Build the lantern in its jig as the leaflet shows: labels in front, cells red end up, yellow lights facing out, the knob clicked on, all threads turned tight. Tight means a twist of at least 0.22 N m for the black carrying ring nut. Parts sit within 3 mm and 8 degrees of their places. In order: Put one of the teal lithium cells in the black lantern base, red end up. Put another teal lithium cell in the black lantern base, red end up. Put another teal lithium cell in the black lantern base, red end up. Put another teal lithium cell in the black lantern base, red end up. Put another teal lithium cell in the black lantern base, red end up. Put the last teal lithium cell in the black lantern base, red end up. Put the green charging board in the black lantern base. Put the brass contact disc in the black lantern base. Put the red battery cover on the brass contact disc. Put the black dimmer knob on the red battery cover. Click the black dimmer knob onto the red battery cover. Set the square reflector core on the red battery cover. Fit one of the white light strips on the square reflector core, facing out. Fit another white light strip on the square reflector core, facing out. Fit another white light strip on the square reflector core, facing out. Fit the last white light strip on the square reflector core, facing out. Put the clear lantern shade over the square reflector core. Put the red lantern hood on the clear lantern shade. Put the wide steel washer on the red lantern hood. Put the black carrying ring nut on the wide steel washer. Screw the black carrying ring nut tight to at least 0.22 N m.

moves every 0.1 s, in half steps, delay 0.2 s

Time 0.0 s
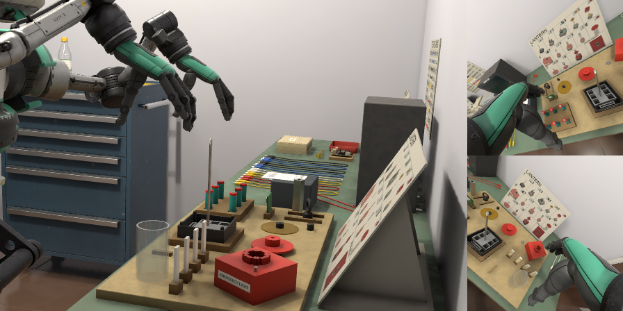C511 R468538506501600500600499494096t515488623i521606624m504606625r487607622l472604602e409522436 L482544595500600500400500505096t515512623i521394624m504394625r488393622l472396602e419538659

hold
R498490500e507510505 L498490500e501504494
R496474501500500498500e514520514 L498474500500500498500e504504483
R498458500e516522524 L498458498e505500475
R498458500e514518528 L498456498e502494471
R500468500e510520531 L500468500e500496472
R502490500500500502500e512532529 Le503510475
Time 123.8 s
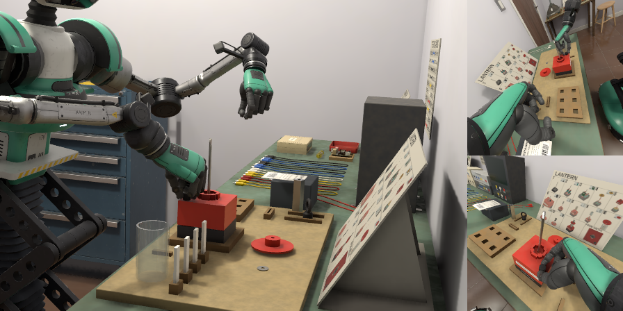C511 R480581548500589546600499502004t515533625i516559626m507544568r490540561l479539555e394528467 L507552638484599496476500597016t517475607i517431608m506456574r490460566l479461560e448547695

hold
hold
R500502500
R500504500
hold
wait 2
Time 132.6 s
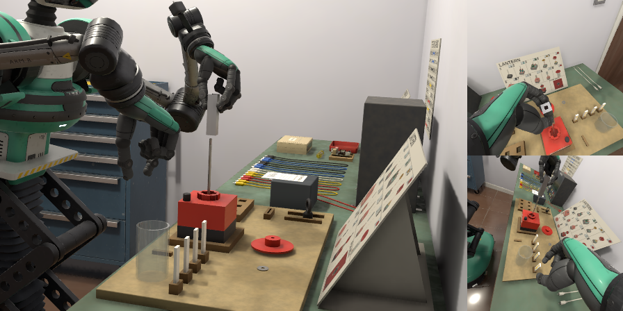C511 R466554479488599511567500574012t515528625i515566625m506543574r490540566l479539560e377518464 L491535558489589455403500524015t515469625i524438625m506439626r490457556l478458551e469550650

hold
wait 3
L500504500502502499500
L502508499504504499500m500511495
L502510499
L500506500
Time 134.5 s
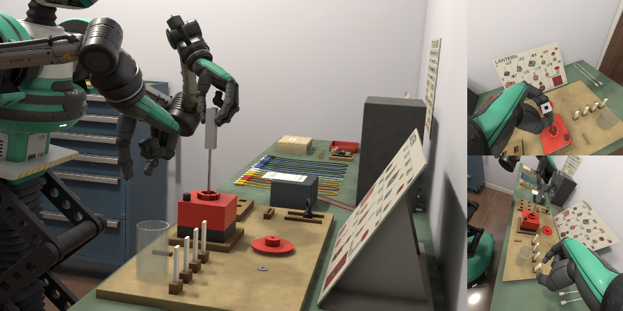C511 R466554479488599511567500574012t515528625i515566625m506543574r490540566l479539560e377518464 L491543558489589457403500525015t515469625i524439625m507439626r490457556l478458551e467553651

L500580500
L500566500
L498550501
L500530500
L500518500e498500507
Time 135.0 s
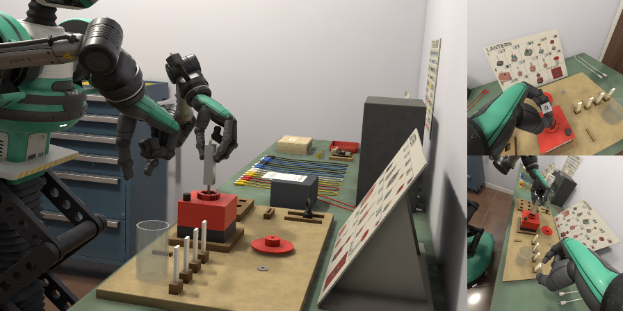C511 R466554479488599511567500574012t515528625i515566625m506543574r490540566l479539560e377518464 L491562558489589457403500525015t515469625i524439625m507439626r490457556l478458551e460562658

L500508500t503481494
L500506500
hold
hold
hold
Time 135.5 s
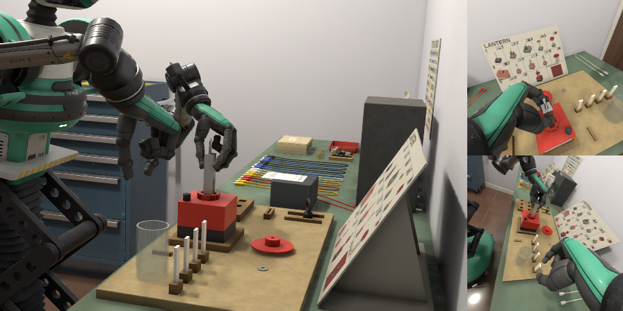C511 R466554479488599511567500574012t515528625i515566625m506543574r490540566l479539560e377518464 L491566558489589457403501525015t516469625i524439625m507439625r490457556l478458551e458563660

L501502502
L499500503503502501500
L499500504
L499500504500502500500t500481494
hold
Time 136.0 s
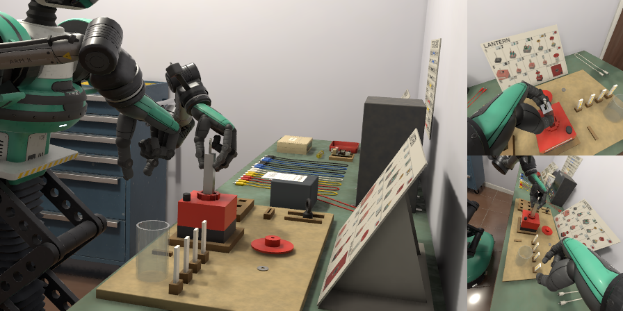C511 R466554479488599511567500574012t515528625i515566625m506543574r490540566l479539560e377518464 L491566558488590457403500526015t517469625i524438625m507440625r490457556l478458551e459563660

hold
hold
L501500502500506500500
L503500501500510500500
L503500503500508500500
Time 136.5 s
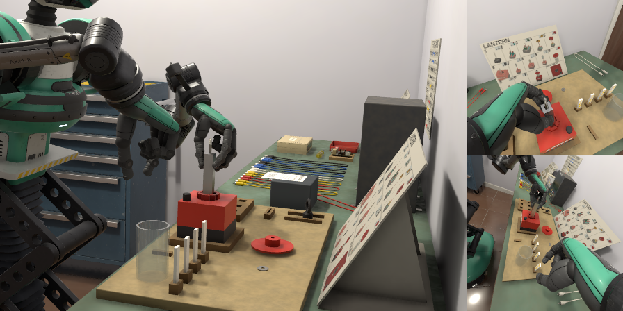C511 R466554479488599511567500574012t515528625i515566625m506543574r490540566l479539560e377518464 L491566558488590457404500527015t517469625i524438625m507440625r490457556l478458551e458563661

hold
L501500504
hold
hold
hold
L500504500
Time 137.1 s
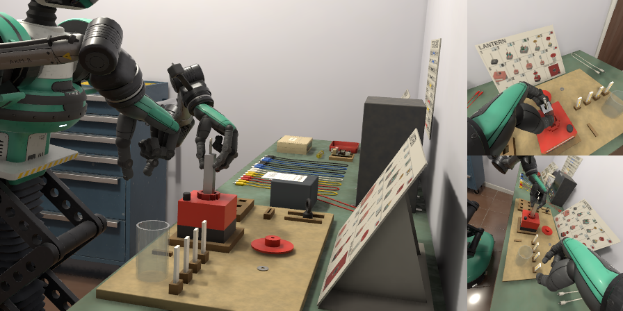C511 R466554479488599511567500574012t515528625i515566625m506543574r490540566l479539560e377518464 L491566559486590458405500531015t517469625i524438625m507440625r490457556l478458551e458563662

L498508501
L498512501
L501512502t499482494
L501508502
hold
hold
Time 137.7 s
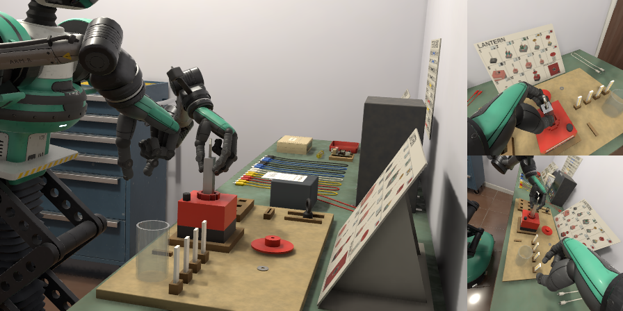C511 R466554479488599511567500574012t515528625i515566625m506543574r490540566l479539560e377518464 L491568558486590458405500531015t517469625i524438625m507440625r490457556l478458551e457564662

R507508517496496493500 Lt499486496i499506499m499508497
R513518534489490487500 L501496502t499495499i500502500m500503499
R519526553484484478500 L501472502t500501500i500499500m500499500
R525530563481482475500 L501446504500502500500t500501500
R529532569480480471500 L504424518502508499500t500502500i500498500m500498500
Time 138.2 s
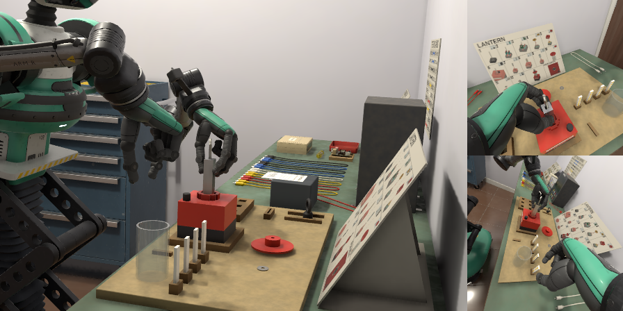C511 R468556483493600506564500577012t515528625i515566625m506543574r490540566l479539560e376518464 L491568559486590458405500531017t516470625i524438626m507439626r490457556l478458551e457564662

R529534569482480470500 L506426538504514499500t500502500i500498500m500498500
R528534569484480469500 L516448570507526496500t500505500i500494500m500494500r500501501l500501501
R528534569483480468500 L523478596508536493500t499506499i500494499m500493499r500501502
R529536569483480468500 L528494611508540493500i499496500r500502506l501502505
R528536569483480468500 L526498613509542495500t499502500m499497500r500501504l501501504
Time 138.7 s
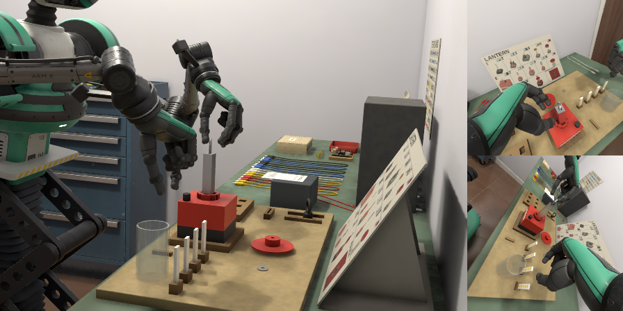C511 R476564499518598491549499587012t515528625i515566625m506543574r490540566l479539560e377519464 L493553568483591463410501543026t516474625i524433625m507434626r490458556l478459551e461557665

R528536567485480467500 L526496613511542494500t499500500r500501507
R527536565487480466500 L526498612510542492500l500500502
R527538563489480466500 L526498612510542491500r500501503
R526542561490480468500 L526498613508542491500r500500502l500500502
R519544546493486477500e522518503 L526498613508542491500l500500502
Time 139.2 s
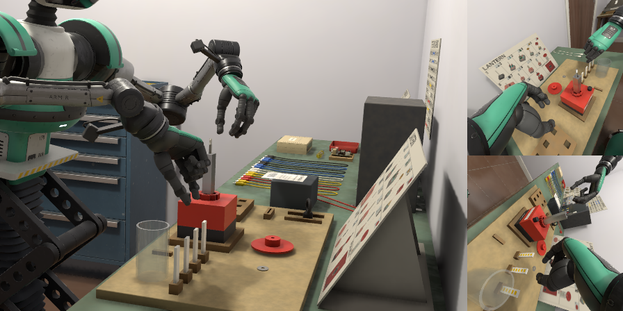C511 R485573515547587484533500594012t515528625i515566625m506543574r490540566l479539560e381523464 L499553597478595478431501573032t515477624i523430626m506430626r490460565l479460556e454551685

R511548528494492487500e518512503 L526498612507542489500
R503532510 L524500612507542489500l500500502
R499514503499498498500 L522498608507540489500
L519498591506534492500
L513500567504526494500
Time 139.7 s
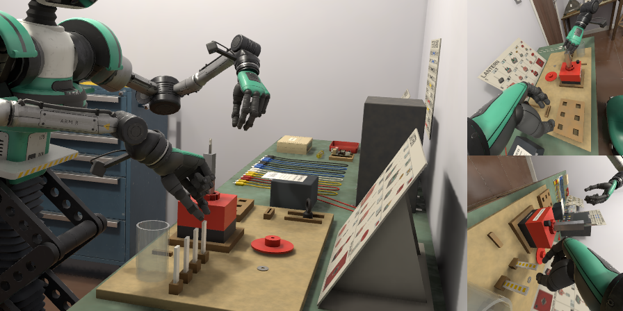C511 R489582524560578484524501597012t515528625i515566625m506543574r490540566l479539560e386527465 L505552626481598490462502592032t515477624i523430626m506429626r490460566l478461559e447545696

L507500535503514497500
L502500512
hold
hold
hold
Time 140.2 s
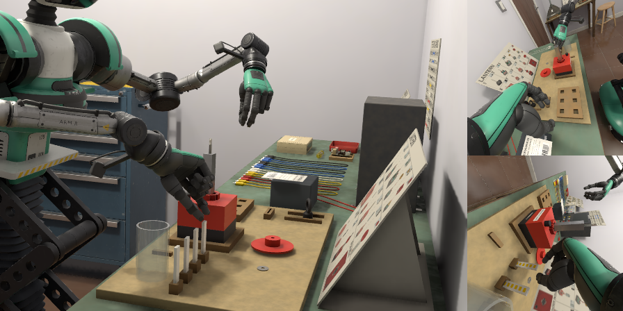C511 R489582524560578484524501597012t515528625i515566625m506543574r490540566l479539560e385527465 L507552638484599495476501597032t515477624i523430626m506429626r490460566l478460560e446543698

L500500500
R502498499
hold
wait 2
R500472500t500496500i500504500
R501442502501502502500
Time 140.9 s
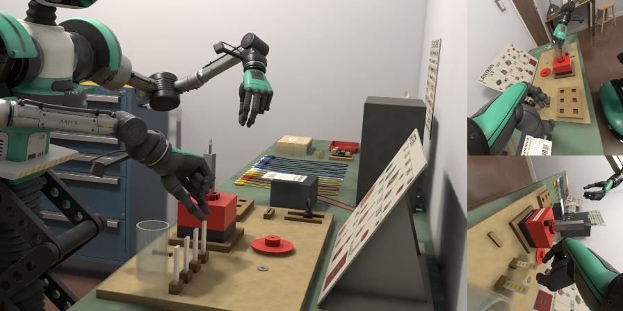C511 R489582523560578484524501597012t515528625i515566625m506543574r490540566l479539560e386527465 L507552638484599495476501597032t515477624i523430626m506429626r490460566l478460560e446543698

R501416510507514508500
R503412522514530518500
R506420538523550531500
R509436548529564539500
R511450553534572541500
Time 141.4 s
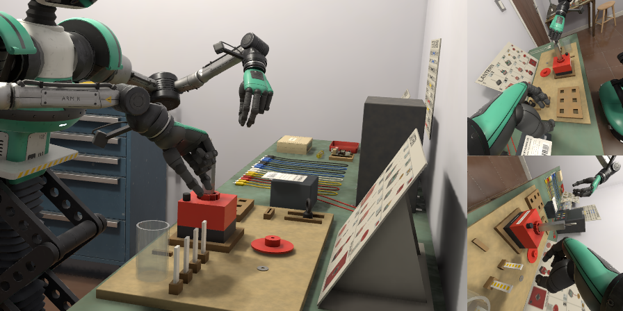C511 R489568525554582483533498594018t515524625i515570625m506543574r490540566l479539560e387525465 L507552638484599495476501597032t515477624i523430626m506429626r490460566l478460560e446543698

R510458551538574540500e576492522
R510466549543574536500
R507474548548574531500
R505486549552574523500
R503494547554572518500
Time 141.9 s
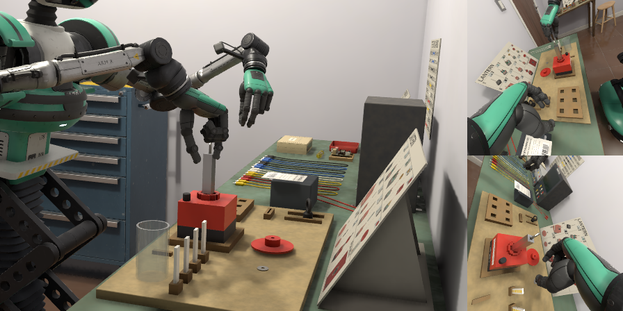C511 R490557538514599492581493558018t515524625i515570625m506543574r490540566l479539560e404524469 L507552638484599495476501597032t515477624i523430626m506429626r490460566l478460560e446543698

R502502546555572514500
R502506544554570510500
R499512536544558507500
R498512526533542504500e501514504
R498508513518522503500
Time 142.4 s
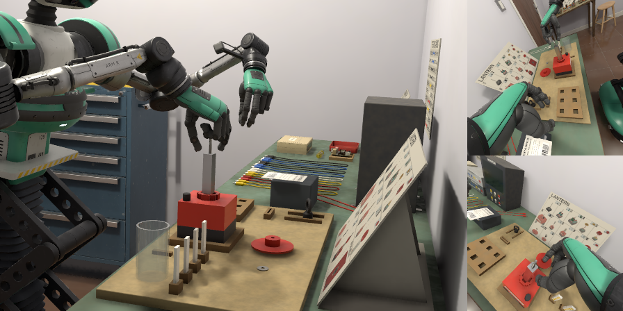C511 R490555550505596529600494502018t515524625i515570625m506543574r490540566l479539560e409528472 L507552638484599495476501597032t515477624i523430626m506429626r490460566l478460560e446543698

hold
hold
R500500500
hold
hold
hold
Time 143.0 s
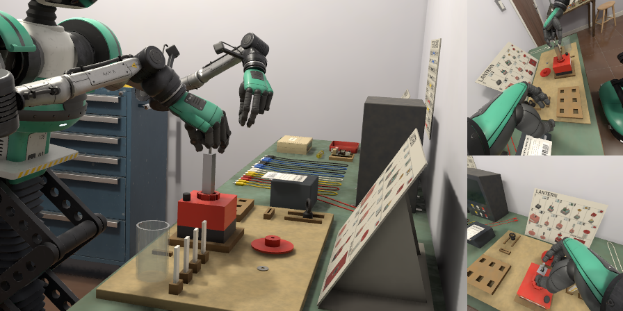C511 R490557555511588545597499477018t515524625i515570625m506543574r490540566l479539560e409530472 L507552638484599495476501597032t515477624i523430626m506429626r490460566l478460560e446543698

R498522501500506500500
R497544499500512500500
R497564499500514500500
R497566499500514500500
R498556501500510500500
R498540501499506498500
R500522500
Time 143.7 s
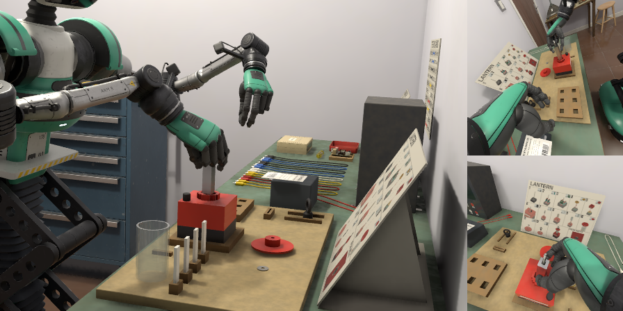C511 R490568555515588544595499469018t515524625i515570625m506543574r490540566l479539560e408535473 L507552638484599495476501597032t515477624i523430626m506429626r490460566l478460560e446543698

hold
hold
hold
Rt500507500i499496500
hold
Rt500507500i500495500
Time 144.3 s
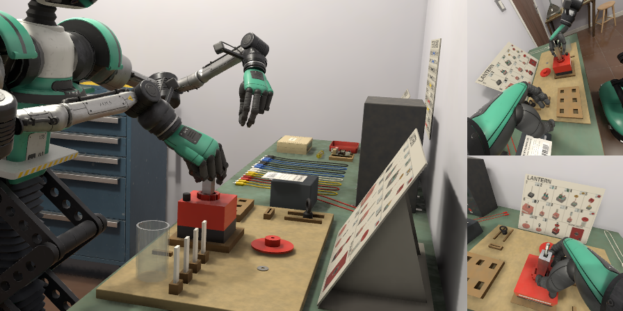C511 R490573555517588543594498466018t515524625i515570625m506543574r490540566l479539560e408537473 L507552638484599495476501597032t515477624i523430626m506429626r490460566l478460560e446543698

Rt500505500i500495500
Rt500505500i501495500
Rt500501500i501494500
Rt501506498i501494498l500500499
Rt501513495i501488496m500500497r500500498l500500498
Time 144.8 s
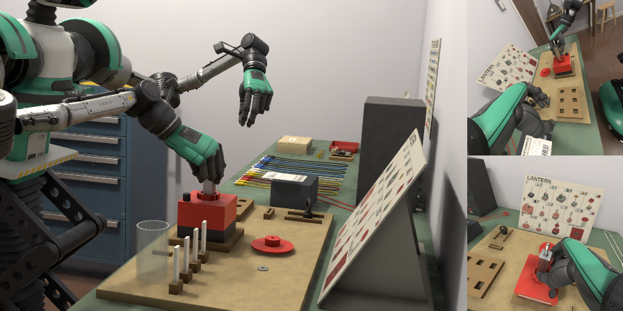C511 R490573555517588543594498466007t515532625i515564626m506543574r490540566l479539560e408537473 L507552638484599495476501597032t515477624i523430626m506429626r490460566l478460560e446543698

Rt502520493i502484494r500500497l501500497
Rt502518494m500500497r500500497
Rt502518494m500500497r500500497l501501497
Rm500500497r500500497
Rm500500497r500500497l500500498
Rm500500497r500500497l500500498
